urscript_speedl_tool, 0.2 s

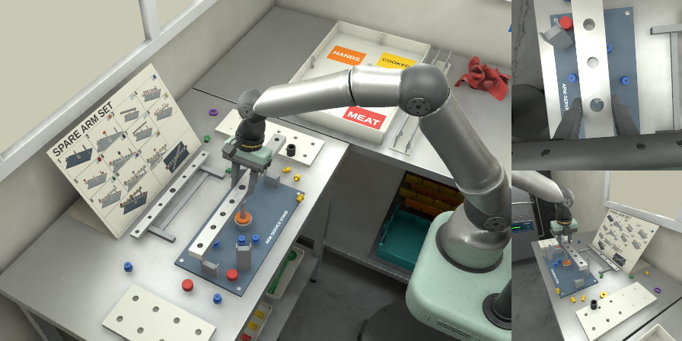R -29 927 813, -13 97 -23, -88 0 48, 36. Camera 1089, 0 73 68, 100 0 0

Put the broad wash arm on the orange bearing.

speedl(in_tool([-0.001, -0.002, 0.006, 0.00, 0.00, 0.00]), a=5)
rq_move(194)
